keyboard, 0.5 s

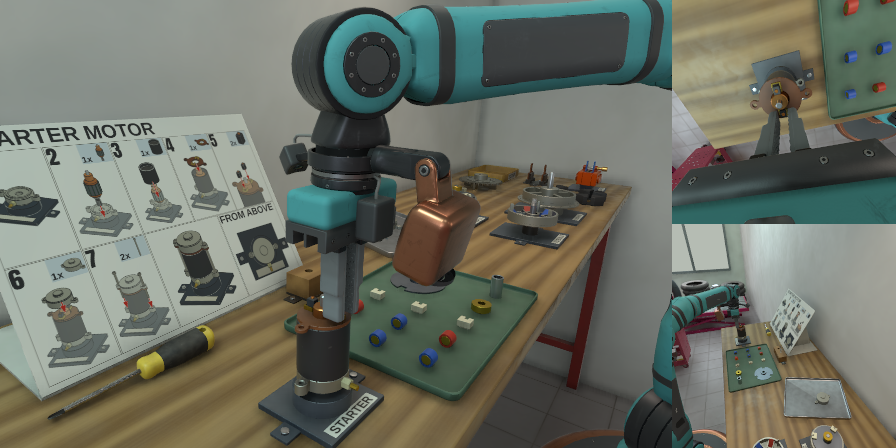R 10 210 421, -1 100 1, 61 0 79, 13. Camera 339, 1 29 96, 100 -3 0

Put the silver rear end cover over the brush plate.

> d11 r25 w58 e5
